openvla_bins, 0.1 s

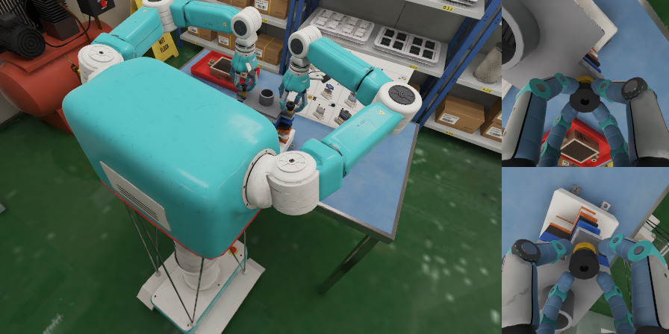R 130 -204 935, -7 61 79, -72 52 -46, 39, tips 0 -26 123, 26 0 123, 0 26 123, -26 0 123. L -26 -275 977, -6 61 79, -51 66 -55, 22, tips 0 17 122, 18 0 123, 0 -18 122, -18 0 122. Base. Camera 836, 6 -61 -79

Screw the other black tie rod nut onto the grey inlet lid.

128 128 127 131 100 92 79 128 128 128 128 128 128 128 128 128 128 128 128 128 128 128 125 155 163 14 128 128 128 128 128 128 128 128 128 128 128 128 128 128 128
